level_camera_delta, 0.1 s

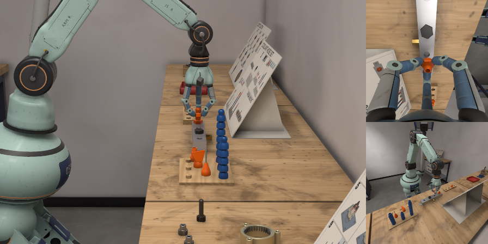R 51 461 1893, -1 100 0, -86 -1 50, 24, tips 0 -18 145, 18 10 145, -18 10 146. Base. Camera 1410, 0 25 97, 100 0 0

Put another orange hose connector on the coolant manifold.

R501513498500503500485t500514493i479491489m521489489 B500500500
